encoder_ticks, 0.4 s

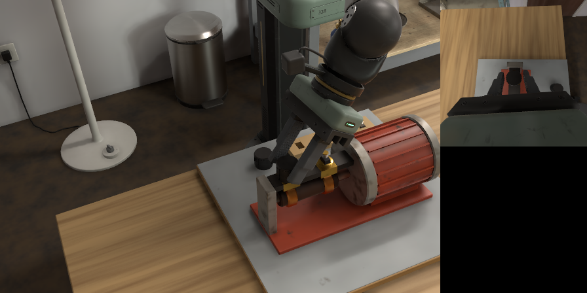R joints 13 69 -37 34 3 63 62, 721 -407 138, 6 -58 -81, -100 -10 0, 41. Torso joints 520. Camera 1267 -674 706, -72 22 -65, 36 93 -8
2191,2828,1632,2437,2080,2762,2748,41,520

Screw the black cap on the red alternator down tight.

2229,2674,1789,2714,2082,2461,2363,41,520
